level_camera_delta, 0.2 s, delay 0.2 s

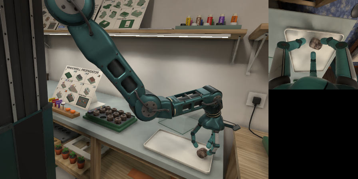R 334 376 583, -9 99 -6, -80 -11 -59, 50, tips 0 -33 152, 29 17 152, -29 17 152. Base. Camera 421, 2 24 97, 100 -7 0

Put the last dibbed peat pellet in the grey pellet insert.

R500519501500500500499t500500500i500500500m500501500 B500500500
